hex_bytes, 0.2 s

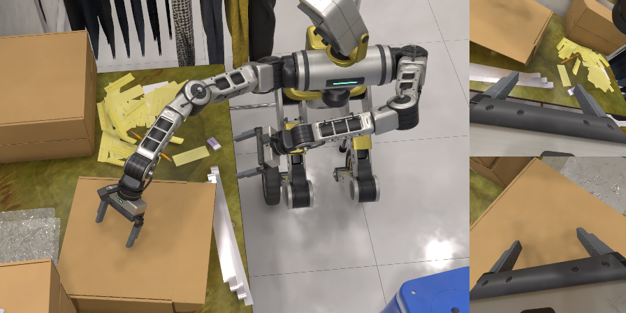R -350 1634 959, -37 82 -43, -76 0 65, 110. L -6 1617 1195, -85 53 6, -4 -17 98, 110. Camera 1759, -1 80 59, 100 1 0

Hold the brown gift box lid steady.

7DB7F48318008008000007CD7F981D800800800000
